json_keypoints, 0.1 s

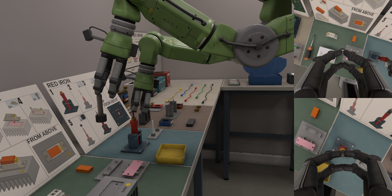R 548 47 134, 24 12 -96, 46 -89 0, 0, tips 18 -8 130, 18 8 130, -18 5 128, -18 -5 129. L 523 312 269, 33 9 -94, 24 -97 0, 1, tips 18 7 147, 18 -9 147, -18 -5 145, -18 5 145. Base. Camera 211 882 382, 33 -92 -21, -95 -32 -6
{"right": {"points": [519.1, 32.7, 249.5, 542.8, 56.6, 133.9, 552.3, 38.4, 133.9], "thumb": [18.4, -8.3, 130.2], "index": [18.4, 8.2, 130.4], "middle": [-18.4, 5.1, 128.4], "ring": [-18.4, -5.1, 128.6]}, "left": {"points": [483.1, 301.3, 382.0, 525.5, 301.5, 269.3, 520.5, 321.6, 269.3], "thumb": [18.4, 7.2, 146.6], "index": [18.4, -9.5, 146.5], "middle": [-18.4, -5.1, 145.2], "ring": [-18.4, 5.4, 145.4]}, "base": [0.0, 0.0, 0.000]}

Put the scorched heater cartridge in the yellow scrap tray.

{"right": {"points": [519.3, 32.5, 252.3, 543.0, 56.2, 136.6, 552.2, 38.5, 136.6], "thumb": [18.4, 9.9, 115.9], "index": [18.4, -19.1, 107.7], "middle": [-18.4, -19.1, 107.5], "ring": [-18.4, 19.9, 108.5]}, "left": {"points": [483.1, 301.4, 382.1, 525.5, 302.0, 269.4, 520.6, 321.4, 269.4], "thumb": [18.4, -7.3, 139.6], "index": [18.4, 12.6, 135.7], "middle": [-18.4, 13.2, 135.4], "ring": [-18.4, -13.1, 135.5]}, "base": [0.1, 0.1, 0.000]}
